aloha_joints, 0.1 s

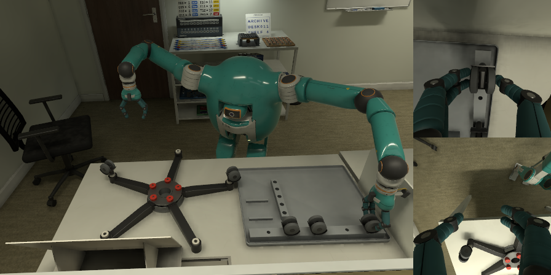R joints 115 138 -85 130 108 -88 -94, 284 -472 192, 1 0 -100, -35 94 0, 67, tips 0 -43 145, 12 41 147, -12 42 147. L joints 103 92 -94 67 -74 75 16, 515 589 82, -3 6 -100, 94 35 0, 40, tips 0 30 146, 12 -28 147, -12 -28 147. Torso joints 377. Base. Camera 1292 286 872, -77 -29 -56, -34 94 -3
[1.805, 1.613, -1.648, 1.168, -1.295, 1.316, 0.285, 0.32, 0.000, 0.030, 0.146, 0.012, -0.028, 0.147, -0.012, -0.028, 0.147, 2.000, 2.409, -1.482, 2.262, 1.878, -1.531, -1.637, 0.53, 0.000, -0.043, 0.145, 0.012, 0.041, 0.147, -0.012, 0.042, 0.147, 0.377, 0.000, 0.000, 0.000]

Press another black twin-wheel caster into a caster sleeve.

[1.805, 1.613, -1.648, 1.168, -1.295, 1.317, 0.285, 0.19, 0.000, 0.015, 0.142, 0.012, -0.016, 0.144, -0.012, -0.017, 0.144, 2.000, 2.410, -1.482, 2.262, 1.878, -1.531, -1.637, 0.53, 0.000, -0.043, 0.145, 0.012, 0.042, 0.147, -0.012, 0.042, 0.147, 0.377, 0.000, 0.000, 0.000]
